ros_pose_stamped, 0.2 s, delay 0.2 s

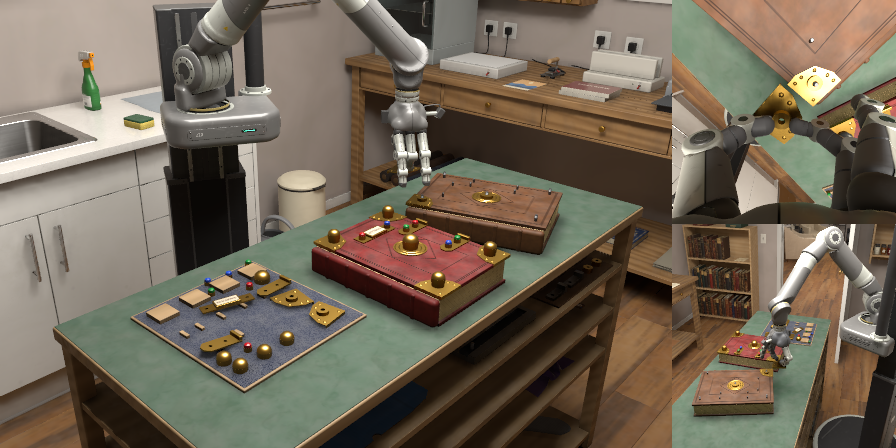R 279 474 1009, 0 0 -100, 99 -11 0, 17, tips 0 -24 159, 30 96 176, 0 17 160, -30 95 176. Base. Camera 1832 -203 1616, -87 27 -42, 30 95 0
pose: {position: {x: 0.2792, y: 0.4740, z: 1.0091}, orientation: {x: 0.745, y: 0.667, z: 0.000, w: 0.001}}
gripper: {position: 0.0174}
thumb: {thumb_x: 0.0000, thumb_y: -0.0241, thumb_z: 0.1588}
index: {index_x: 0.0303, index_y: 0.0957, index_z: 0.1760}
middle: {middle_x: 0.0000, middle_y: 0.0166, middle_z: 0.1603}
ring: {ring_x: -0.0303, ring_y: 0.0948, ring_z: 0.1756}
base: {forward: 0.0000, left: 0.0000, turn_left: 0.000}

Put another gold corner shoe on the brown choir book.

pose: {position: {x: 0.2345, y: 0.5636, z: 1.0148}, orientation: {x: 0.734, y: 0.679, z: 0.001, w: 0.000}}
gripper: {position: 0.0027}
thumb: {thumb_x: 0.0000, thumb_y: -0.0121, thumb_z: 0.1518}
index: {index_x: 0.0303, index_y: 0.0953, index_z: 0.1761}
middle: {middle_x: 0.0000, middle_y: -0.0013, middle_z: 0.1503}
ring: {ring_x: -0.0303, ring_y: 0.0949, ring_z: 0.1755}
